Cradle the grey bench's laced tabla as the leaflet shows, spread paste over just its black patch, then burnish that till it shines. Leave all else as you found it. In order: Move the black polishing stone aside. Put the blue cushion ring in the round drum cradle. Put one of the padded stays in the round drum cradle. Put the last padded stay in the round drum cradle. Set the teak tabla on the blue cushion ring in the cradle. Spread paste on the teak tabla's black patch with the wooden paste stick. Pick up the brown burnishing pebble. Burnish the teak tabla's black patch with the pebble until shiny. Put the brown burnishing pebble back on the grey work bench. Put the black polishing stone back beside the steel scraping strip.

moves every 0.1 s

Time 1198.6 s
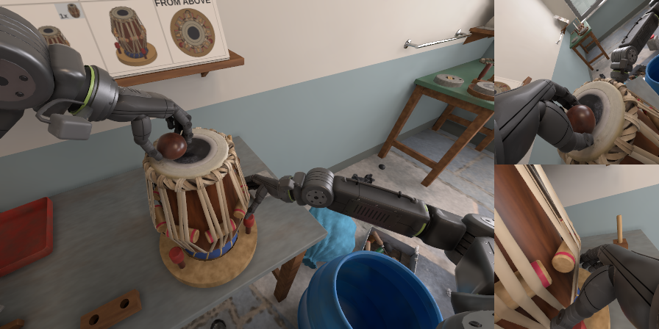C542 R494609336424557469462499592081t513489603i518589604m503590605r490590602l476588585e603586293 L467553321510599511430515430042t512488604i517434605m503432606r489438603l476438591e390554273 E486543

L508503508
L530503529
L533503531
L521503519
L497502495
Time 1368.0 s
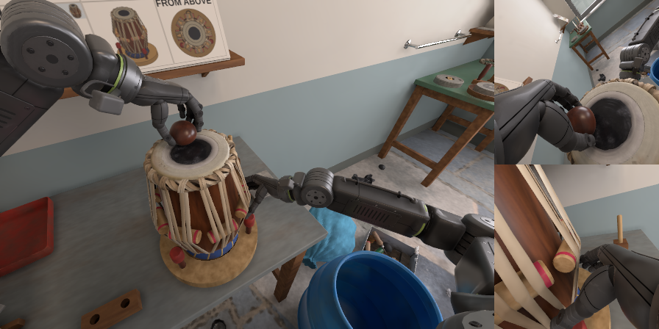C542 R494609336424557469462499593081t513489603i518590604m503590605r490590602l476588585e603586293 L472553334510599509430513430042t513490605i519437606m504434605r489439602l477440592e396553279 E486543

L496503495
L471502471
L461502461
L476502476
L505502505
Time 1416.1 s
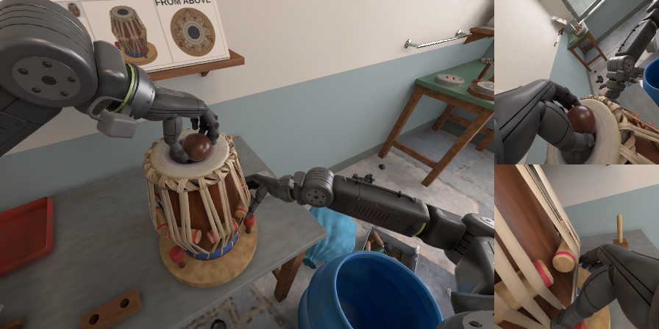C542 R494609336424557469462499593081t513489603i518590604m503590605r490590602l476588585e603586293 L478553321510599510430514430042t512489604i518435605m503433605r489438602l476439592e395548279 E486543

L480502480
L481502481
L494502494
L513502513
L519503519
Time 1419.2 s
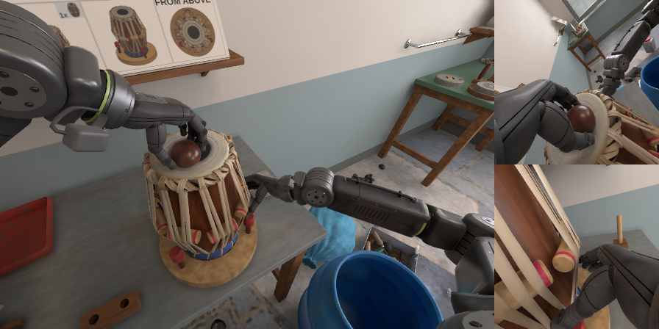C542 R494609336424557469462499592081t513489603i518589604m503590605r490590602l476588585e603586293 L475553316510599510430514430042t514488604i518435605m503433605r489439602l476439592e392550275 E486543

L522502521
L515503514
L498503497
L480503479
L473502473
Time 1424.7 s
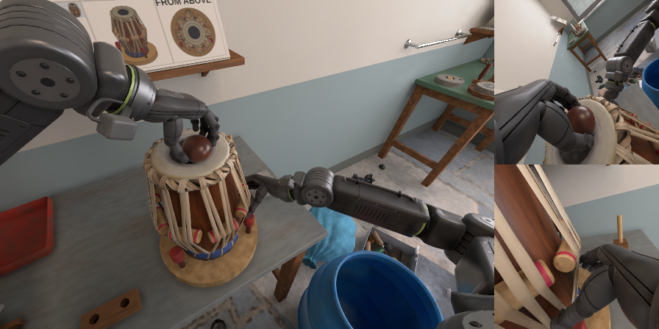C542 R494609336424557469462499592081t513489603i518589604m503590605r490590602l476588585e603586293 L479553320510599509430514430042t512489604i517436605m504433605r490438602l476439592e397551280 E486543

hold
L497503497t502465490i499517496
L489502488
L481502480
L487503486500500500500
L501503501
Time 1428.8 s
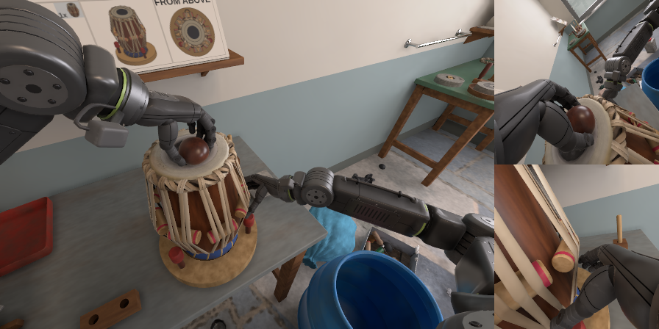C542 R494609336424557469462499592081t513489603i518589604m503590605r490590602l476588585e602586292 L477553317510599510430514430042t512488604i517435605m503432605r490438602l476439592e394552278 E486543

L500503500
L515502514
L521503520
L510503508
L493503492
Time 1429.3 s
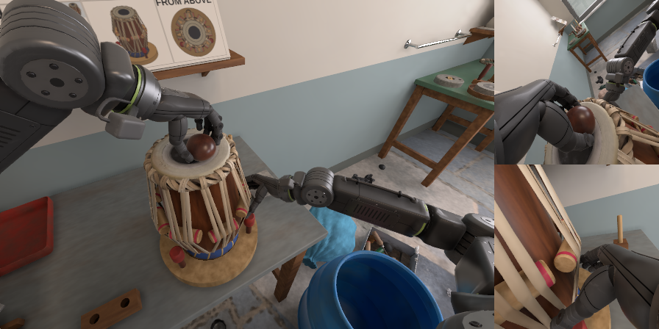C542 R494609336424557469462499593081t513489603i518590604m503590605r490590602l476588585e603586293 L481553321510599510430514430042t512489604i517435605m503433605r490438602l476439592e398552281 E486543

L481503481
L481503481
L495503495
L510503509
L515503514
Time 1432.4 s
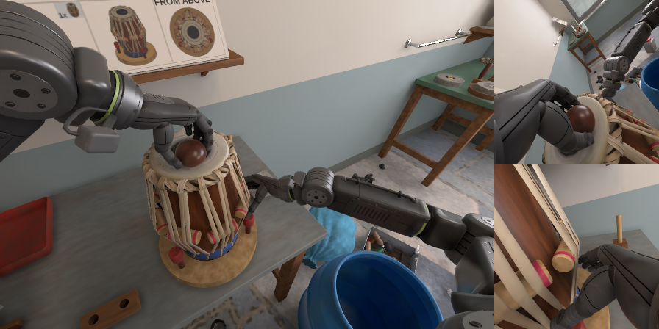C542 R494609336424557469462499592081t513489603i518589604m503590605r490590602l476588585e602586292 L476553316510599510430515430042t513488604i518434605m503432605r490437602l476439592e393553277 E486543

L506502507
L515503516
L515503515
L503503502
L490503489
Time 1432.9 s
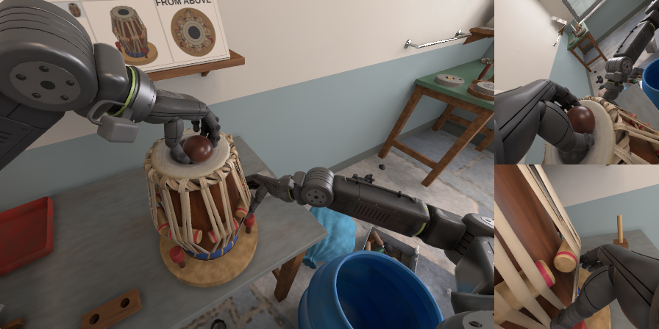C542 R494609336424557469462499593081t513489603i518590604m503590605r490590602l476588585e603586293 L479553319510599510430514430042t513489604i518436605m503433605r490438602l476439592e397552280 E486543

L486503485
L490503489
L502502502499500500500
L512503512
L511503510
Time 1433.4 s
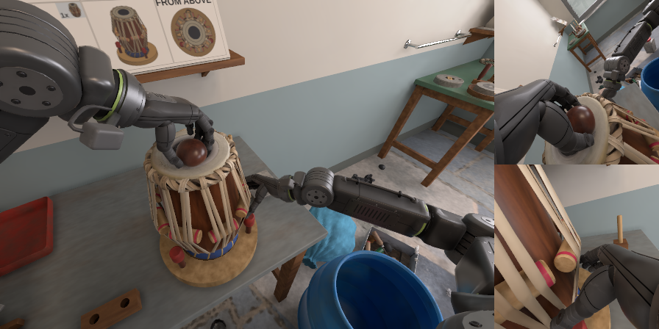C542 R494609336424557469462499593081t513489603i518590604m503590605r490590602l476588585e603586293 L478553318510599510430514430042t512489604i518435605m503433605r490438602l476439592e396553279 E486543

L505503503
hold
hold
hold
L499498498e496491496
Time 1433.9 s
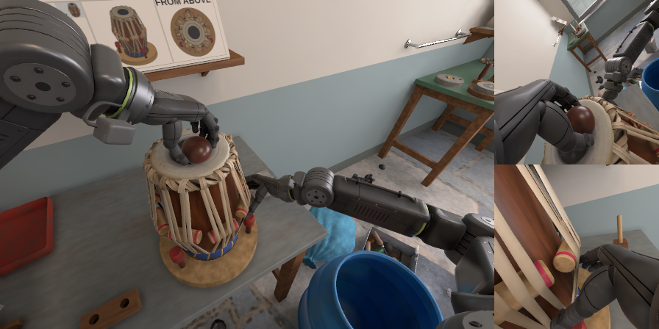C542 R494609336424557469462499592081t513489603i518589604m503590605r490590602l476588585e603586293 L479553319510599510430514430042t512489604i518435605m503433605r490438602l476439592e397552280 E486543

L499493498e496486496
L497483499e495477494
L493475499500499500500e494473492
L478477500501496500500e484471480
L462483501501492500500e473475467
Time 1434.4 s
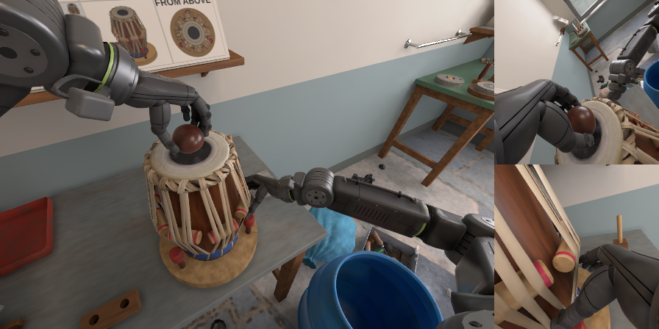C542 R494609336424557469462499592081t513489603i518589604m503590605r490590602l476588585e603586292 L475546319509599510431514428042t512489604i518436605m503433605r490438602l476439592e394543276 E486543

L448491502501490499500e465479454
L441496503501489499500e465482448
L438498503501488499500e469486447
L437499503501488499500e474496452
L439498503501488499500e479504459
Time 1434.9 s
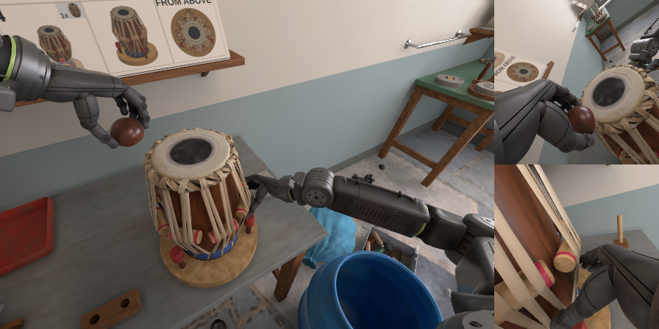C542 R494609336424557469462499592081t513489603i518589604m503590605r490590602l476588585e603586293 L452545320509599512443516419042t512489604i518436605m503433605r490438602l476439592e380536255 E486543

L443499504501489500500e484509468
L453499503501491500500m502512498e489508476
L466499502501494500500t502466491e493505483
L481499500e496503490
hold
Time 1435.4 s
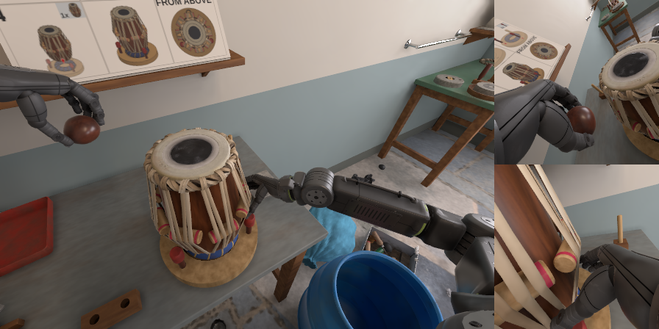C542 R494609336424557469462499592081t513489603i518589604m503590605r490590602l476588585e603586293 L433545322509598515453517413042t512489605i518436605m504433606r490438602l476439592e375539244 E486543

L498499499500499501500
hold
L501499499
L503499499t503466490r500505499
L511499498500502500500
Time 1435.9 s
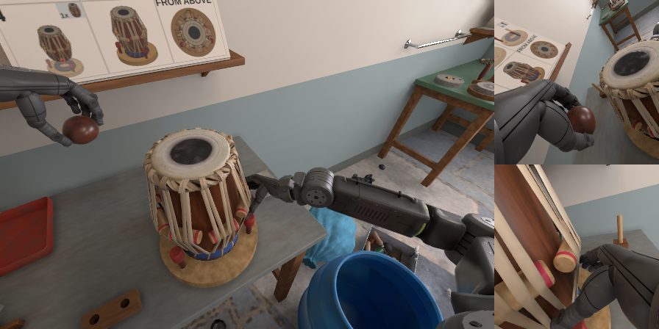C542 R494609336424557469462499592081t513489603i518589604m503590605r490590602l476588585e603586293 L433545322508599515454517413042t513489605i518436605m504433606r490438602l476439592e375539244 E486543

L521499498500504500500
L537498497500507501500
L550498496499510501500
L560498496499512501500
L563498496499513501500
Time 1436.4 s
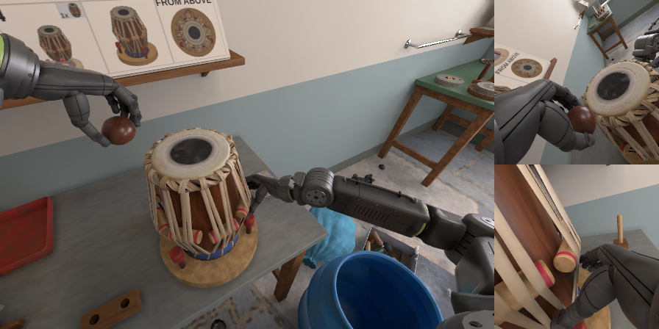C542 R494609336424557469462499592081t513489603i518589604m503590605r490590602l476588585e603586293 L451545321508599513443515419042t513489605i518436605m504433606r489438602l476439592e379536253 E486543

L563498496499513500500e525486537
L561499495499512500500
L553504495500510500500
L542509496500508500500
L525515497500505500500
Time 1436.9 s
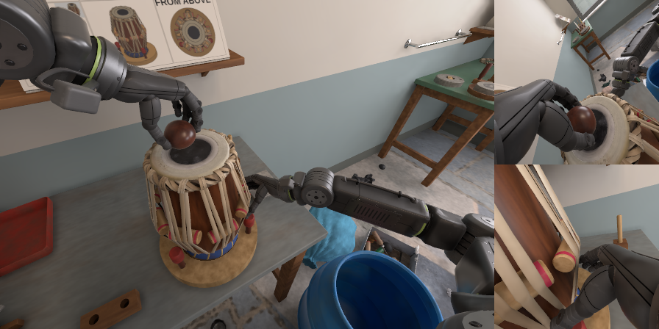C542 R494609336424557469462499592081t513489603i518589604m503590605r490590602l476588585e603586292 L474546320509599510431514429042t513489605i518436605m504433606r489438602l476439592e389532268 E486543

L511519498
L503517499
L500513498
L499507499
hold
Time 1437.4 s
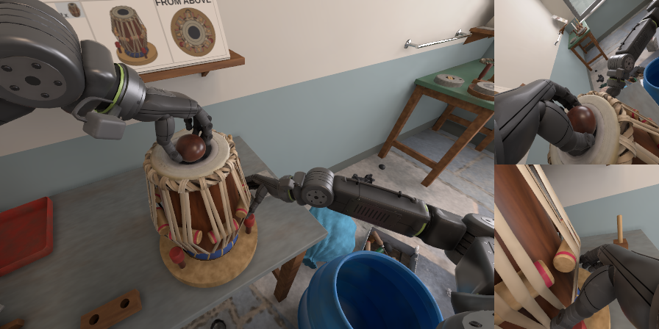C542 R494609336424557469462499592081t513489603i518589604m503590605r490590602l476588585e603586292 L476553320509599510430514430042t513489605i518436605m504433606r489438602l476439592e390534270 E486543

hold
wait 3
L500501498500501500500
hold
L500502498
L498502497
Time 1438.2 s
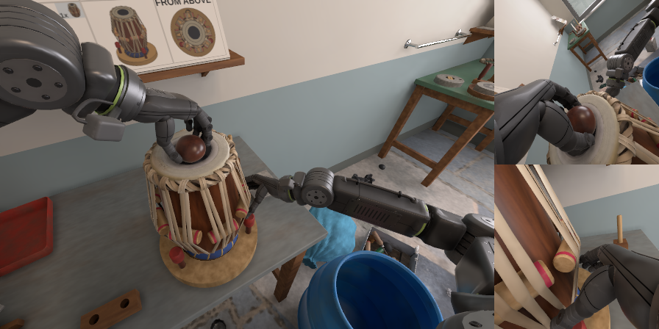C542 R494609336424557469462499592081t513489603i518589604m503590605r490590602l476588585e603586292 L476553320510599510430514430042t513489605i518436605m504433606r489438602l476439592e390535270 E486543

L490502490
L485502485
L493502493
L508502508
L517502517
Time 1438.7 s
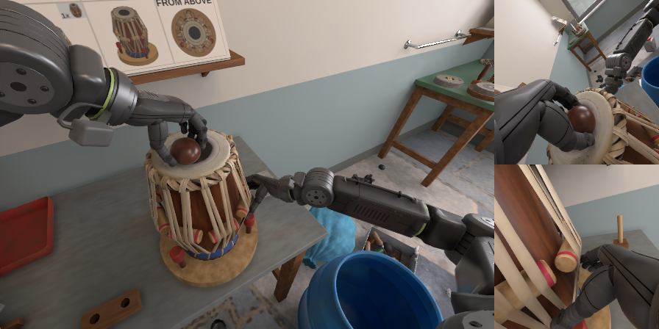C542 R494609336424557469462499593081t513489603i518590604m503590605r490590602l476588585e603586293 L475553319510599510430514430042t513489605i518435605m504433606r489438602l476439592e389536269 E486543

L517502517
L503502502
L489502488
L484502483
L488502488
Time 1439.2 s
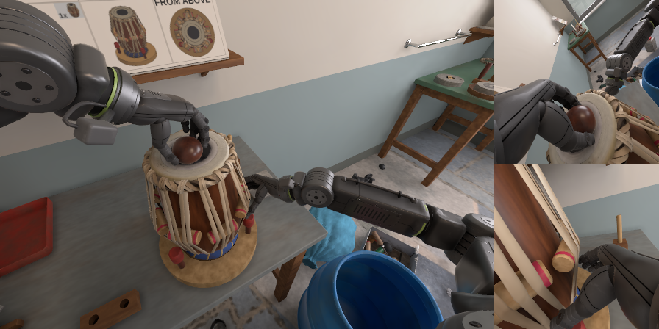C542 R494609336424557469462499592081t513489603i518589604m503590605r490590602l476588585e603586293 L474553318510599510430514430042t514488605i518435605m504433606r489438602l476439592e389536269 E486543

L503501502
L515501514
L514502513m499512497r501505499
L504502503
L489502488
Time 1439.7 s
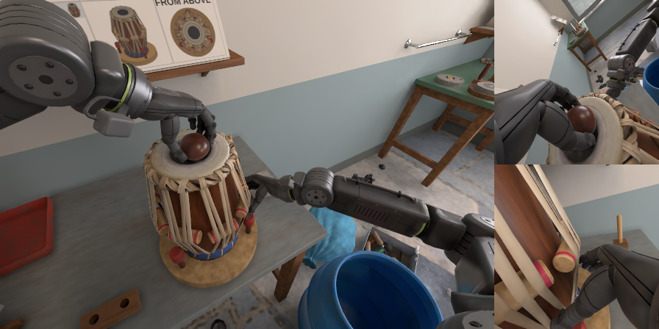C542 R494609336424557469462499592081t513489603i518589604m503590605r490590602l476588585e603586293 L477553321510599510430514430042t514488605i518435605m503433605r490439602l476439592e391536272 E486543

L481502480
L487502488
L501502502
L516502516
L521502520
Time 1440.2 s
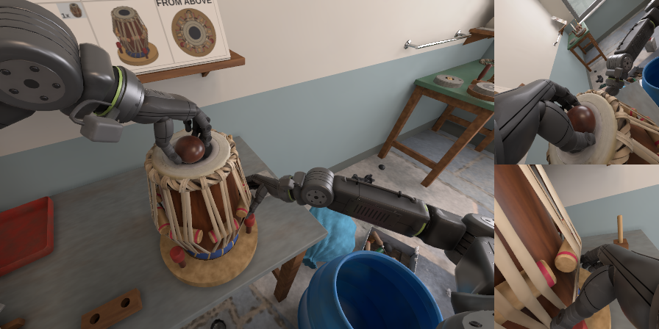C542 R494609336424557469462499593081t513489603i518590604m503590605r490590602l476588585e603586293 L477553321510599510430514430042t514489605i518435605m502433605r490439602l476439592e390536270 E486543

L509502508500500500500
L492502491
L481502481t500466490m501511497
L481502481
L496502496
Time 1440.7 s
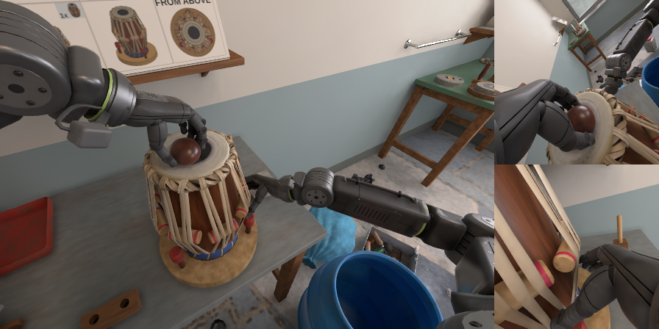C542 R494609336424557469462499592081t513489603i518589604m503590605r490590602l476588585e603586293 L474553318510599510430514430042t514488605i518435605m503433605r490439602l476439592e388537269 E486543

L511502511
L516502515
hold
L496502495
L484502484
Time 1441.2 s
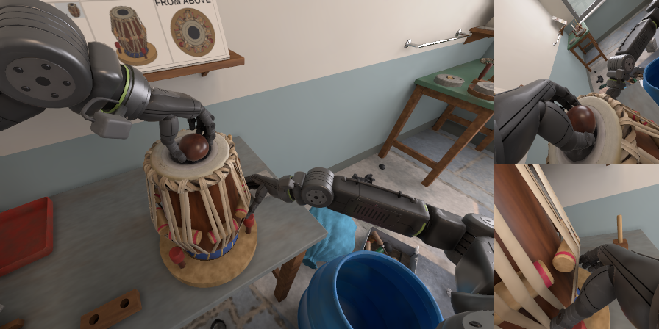C542 R494609336424557469462499592081t513489603i518589604m503590605r490590602l476588585e603586292 L476553320510599510430514430042t514488605i518435605m503433605r490438602l476439592e391537272 E486543

L486502485t499467490
L495502495
L510502509
L518502518
L512502511
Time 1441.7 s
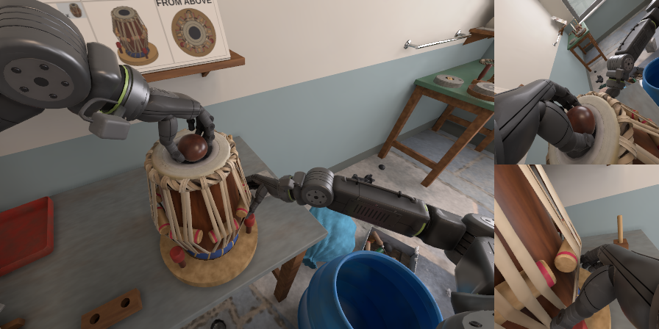C542 R494609336424557469462499593081t513489603i518590604m503590605r490590602l476588585e603586293 L478553322510599510430514430042t512489604i518436605m503433605r490438602l476439592e391537272 E486543

L498502497
L483502482
L478502478
L490502490
L508502507
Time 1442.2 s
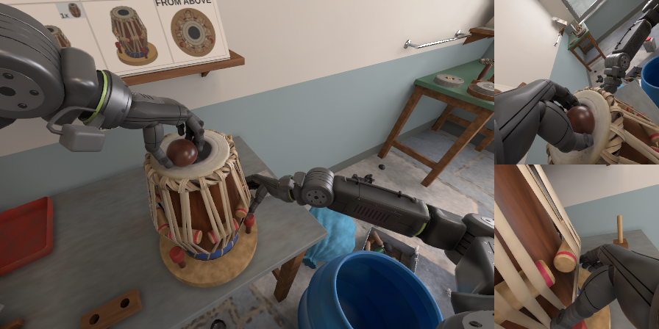C542 R494609336424557469462499592081t513489603i518590604m503590605r490590602l476588585e603586293 L474553317510599510430514430042t511489604i518436605m503433605r490438602l476439592e388538268 E486543

L518502518
L518502517t503466490i499517496r501505499
L503502502
L488502487
L484502483
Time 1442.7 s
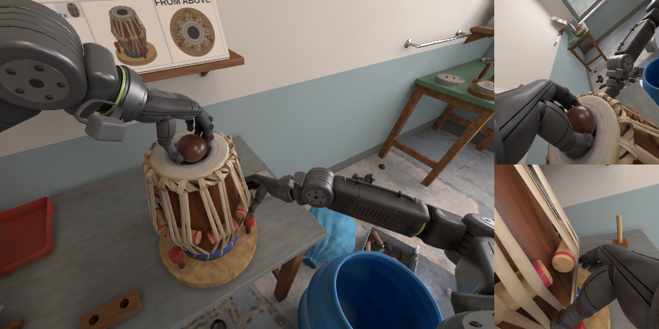C542 R494609336424557469462499592081t513489603i518589604m503590605r490590602l476588585e602586292 L475553319510599510430514430042t512488604i518435605m503433605r490438602l476439592e390538271 E486543

hold
L503502503
L515502514
L514502513
L506502505
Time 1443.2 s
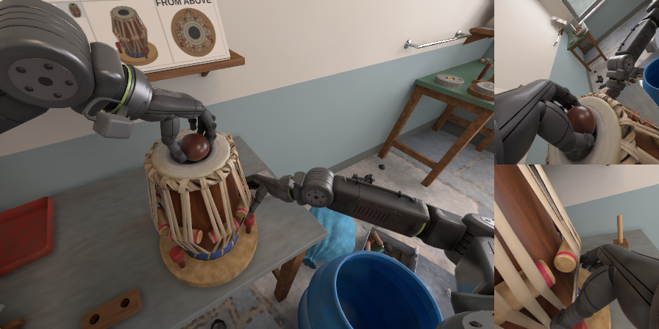C542 R494609336424557469462499593081t513489603i518589604m503590605r490590602l476588585e603586293 L478553321510599510429514430042t512489604i518435605m503433605r490438602l476439592e392538273 E486543

L499502499
hold
L498502498
hold
hold
L494502493
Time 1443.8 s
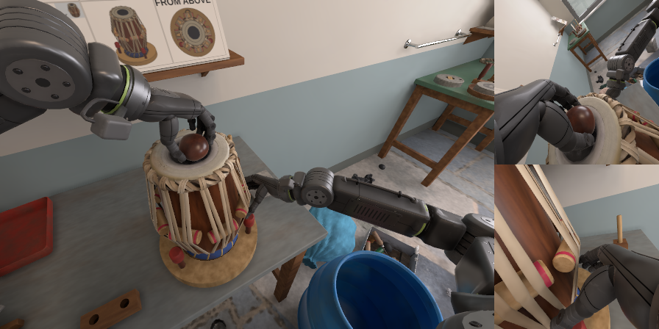C542 R494609336424557469462499592081t513489603i518589604m503590605r490590602l476588585e603586293 L477553321510599510430514430042t512488604i518435605m503433605r490438602l476439592e391538272 E486543

L484502484
L483502484
L492502493
L507502507
L520502519
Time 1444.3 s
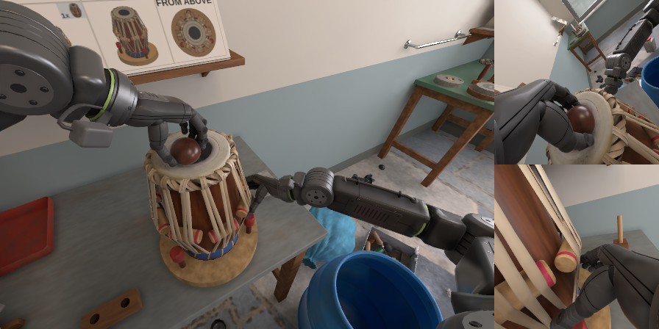C542 R494609336424557469462499593081t513489603i518590604m503590605r490590602l476588585e603586293 L475553319510599510430514430042t513489604i518435605m503433605r490438602l476439592e389539270 E486543

hold
L502502501
L486502486500499500500
L478502478
L486502485
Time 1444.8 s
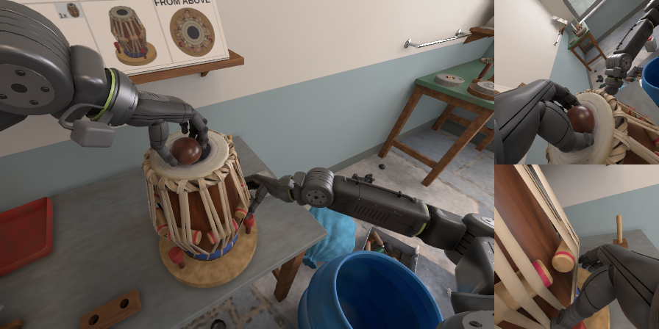C542 R494609336424557469462499592081t513489603i518589604m503590605r490590602l476588585e603586293 L474553317510599510430514430042t513488604i518435605m503433605r490438602l476439592e389539270 E486543

L503502502
L515502514
L517502516
L507502506
L491502491
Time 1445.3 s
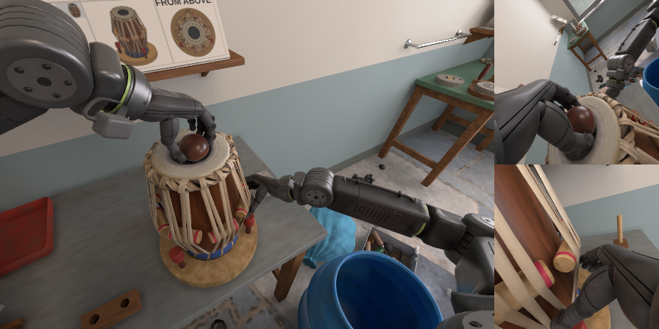C542 R494609336424557469462499592081t513489603i518589604m503590605r490590602l476588585e603586293 L477553320510599509430513430042t513488604i518435605m503433605r490438602l476439592e392539273 E486543

L484502484
L488502487
L500502499
L514502513
L516502515
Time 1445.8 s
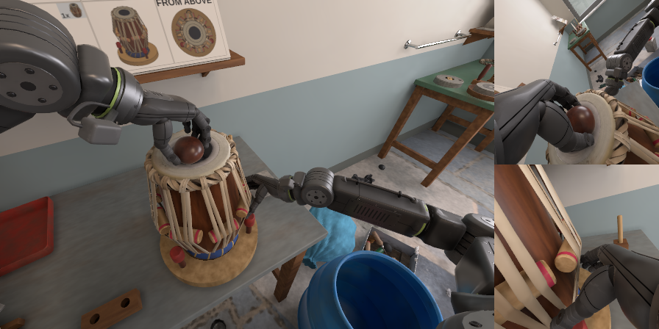C542 R494609336424557469462499593081t513489603i518590604m503590605r490590602l476588585e603586293 L476553319510599510430514430042t513488604i518435605m503433605r490438602l476439592e390539272 E486543

L507502506
L492502492
L479502480
hold
L497502497
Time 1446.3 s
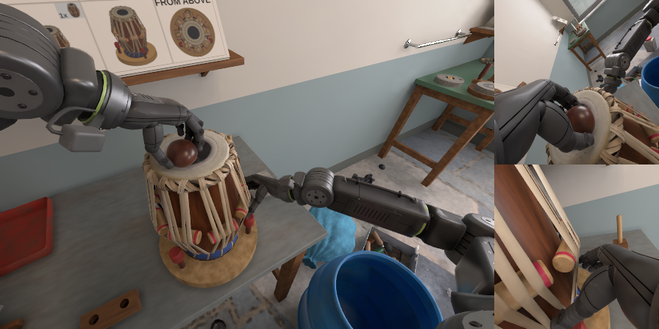C542 R494609336424557469462499592081t513489603i518589604m503590605r490590602l476588585e603586293 L473553316510599510430514430042t513488604i518435605m503433605r490438602l476439592e388540269 E486543

L513502512
L521502520
L514502512
L497502496
L485502484
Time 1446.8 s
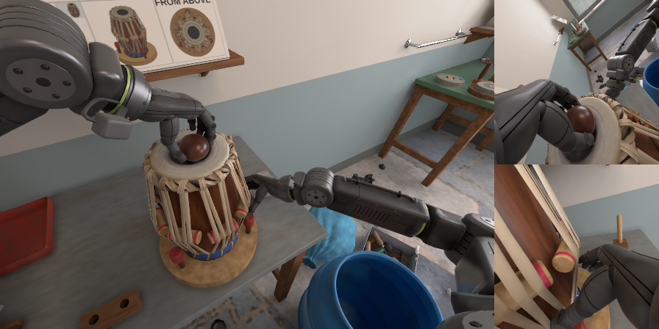C542 R494609336424557469462499592081t513489603i518589604m503590605r490590602l476588585e602586292 L477553320510599510430514430042t513488604i518435605m503433605r490438602l476439592e391539273 E486543

L482502483
L492502492
L508502508
L515502514
hold
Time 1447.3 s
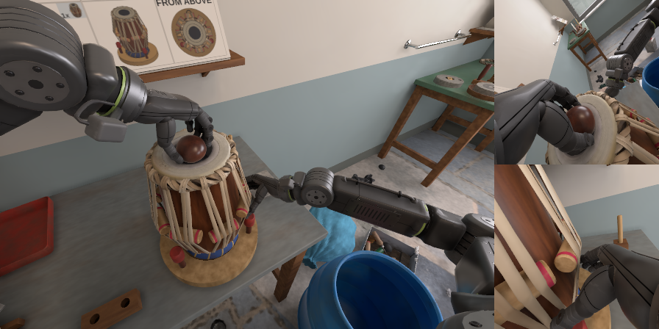C542 R494609336424557469462499593081t513489603i518589604m503590605r490590602l476588585e603586293 L477553320510599509430514430042t513488604i518435605m503433605r490438602l476439592e391540273 E486543

L499503498
L485502485
L483502483
L492502492
L507502507
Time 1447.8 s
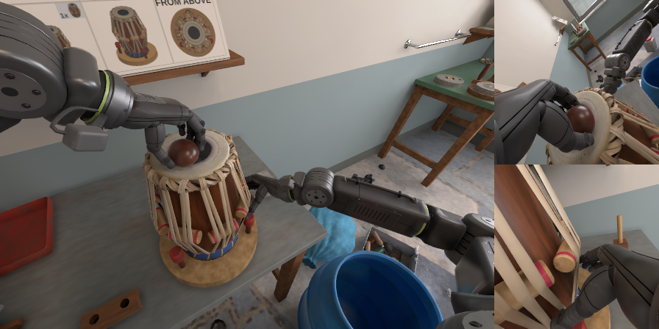C542 R494609336424557469462499592081t513489603i518589604m503590605r490590602l476588585e603586293 L474553317510599510430514430042t513488604i518435605m503433605r490438602l476439592e388541270 E486543

L520502519
hold
L502502501
L486502486
L478502478
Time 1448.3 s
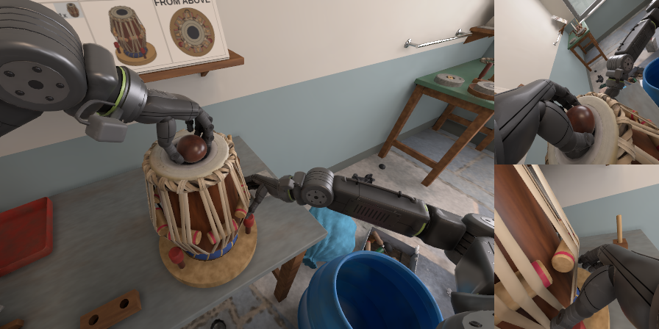C542 R494609336424557469462499592081t513489603i518589604m503590605r490590602l476588585e602586292 L476553319510599510430514430042t513488604i518435605m503432605r490438602l476439592e391540272 E486543

L486502486
L502502502
L515502514
L517502516
L507502506
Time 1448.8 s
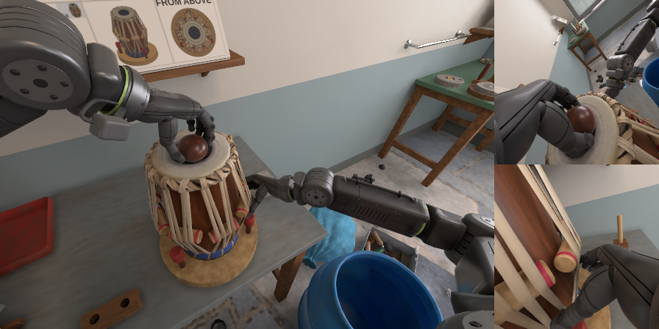C542 R494609336424557469462499593081t513489603i518589604m503590605r490590602l476588585e603586293 L477553321510599509430513430042t513488604i518435605m503433605r490438602l476439592e392541274 E486543

L491502490
L484502484
L488502487
L500502500
L514502513
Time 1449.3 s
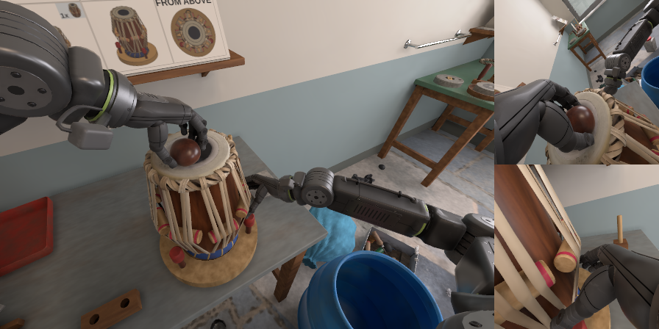C542 R494609336424557469462499592081t513489603i518590604m503590605r490590602l476588585e603586293 L475553318510599510430514430042t513488604i518435605m503433605r490438602l476439592e389541271 E486543

L515502515
L507502506
L492502491
L480502479
hold
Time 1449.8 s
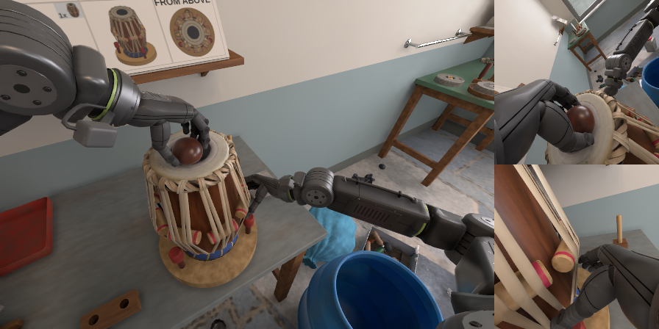C542 R494609336424557469462499592081t513489603i518589604m503590605r490590602l476588585e602586292 L475553318510599510430514430042t513488604i518435605m503433605r490438602l476439592e389541271 E486543

L497502497
L513502513
L521502520
L513502513
L496502496
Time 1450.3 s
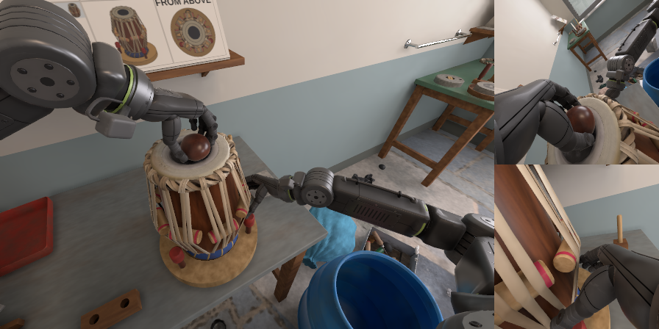C542 R494609336424557469462499593081t513489603i518589604m503590605r490590602l476588585e603586293 L478553321510599509430513430042t513488604i518435605m503433605r490438602l476439592e392541275 E486543

L485502484
L483502482
L493502492
L508502508
L515502515
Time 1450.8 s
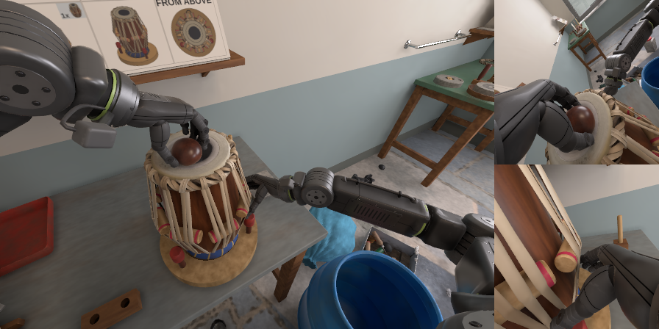C542 R494609336424557469462499592081t513489603i518590604m503590605r490590602l476588585e603586293 L475553318510599510430514430042t513488604i518435605m503433605r490438602l476439592e390542272 E486543

L511502511
hold
hold
hold
L494502494
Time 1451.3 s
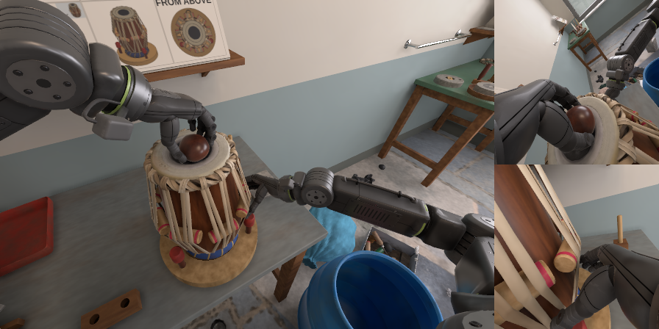C542 R494609336424557469462499592081t513489603i518589604m503590605r490590602l476588585e603586293 L477553320510599510430514430042t513488604i518435605m503433605r490438602l476439592e392542275 E486543

L485502484
L485502484501501500500
L495502493
L509502508500500500500
L520502520
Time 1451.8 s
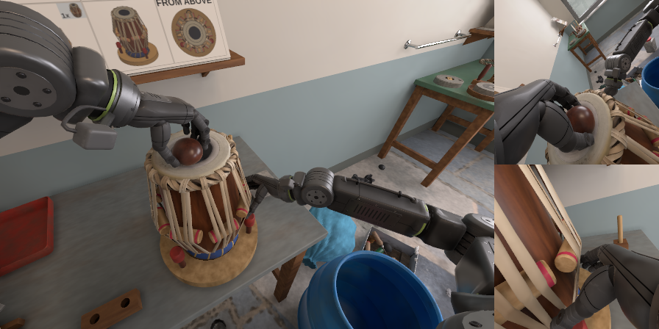C542 R494609336424557469462499593081t513489603i518590604m503590605r490590602l476588585e603586293 L475553318510599511430515431042t513488604i518435605m503433605r490438602l476439592e390542272 E486543

L516502516
L500502499500500500500
L485502484
L479502479
L487502487
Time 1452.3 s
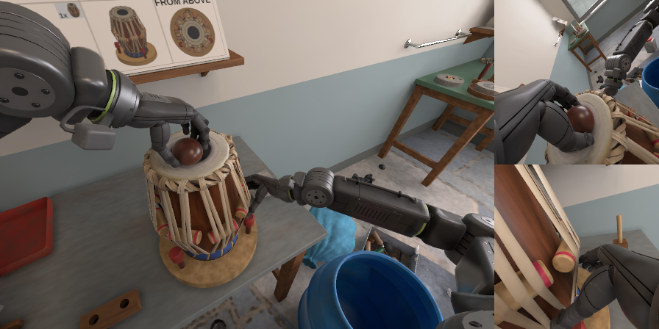C542 R494609336424557469462499592081t513489603i518589604m503590605r490590602l476588585e603586293 L474553317510599511430515430042t513488604i518435605m503433605r490438602l476439592e390543272 E486543

L504502504
L515502514
L516502515
L505503504
L489502489
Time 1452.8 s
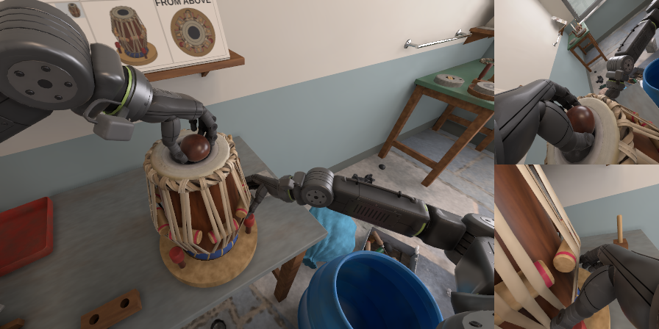C542 R494609336424557469462499593081t513489603i518589604m503590605r490590602l476588585e603586293 L478553320510599510430514430042t513488604i518435605m503433605r490438602l476439592e392542275 E486543

L484502484
L489502489
L502502501
L516502515
L516502515
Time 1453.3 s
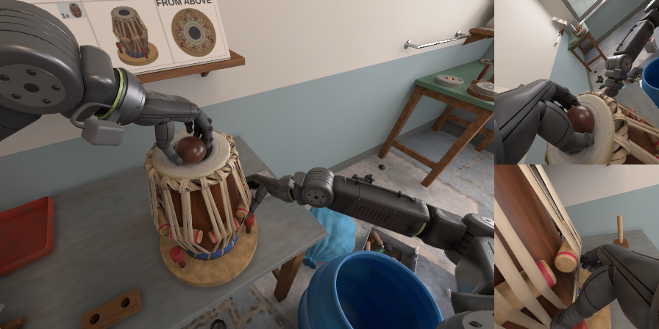C542 R494609336424557469462499593081t513489603i518590604m503590605r490590602l476588585e603586293 L476553319510599510430514430042t513488604i518435605m503433605r490438602l476439592e391543274 E486543

L506502505
L490502489
L478502478
L483502482
L499502499
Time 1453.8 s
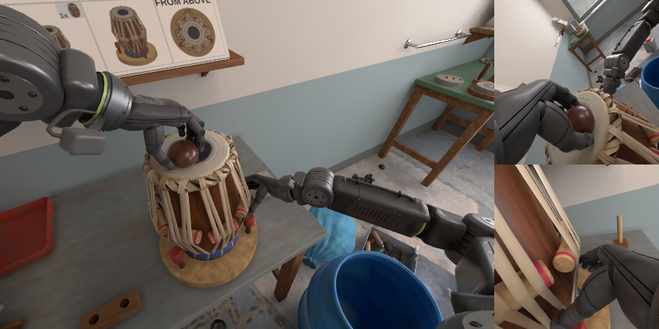C542 R494609336424557469462499592081t513489603i518589604m503590605r490590602l476588585e603586293 L474553316510599511430515430042t513488604i518435605m503433605r490438602l476439592e389544271 E486543

L514502514
L520502520t501467490i498518496m502512498
L512503511
L495503494
L485502484
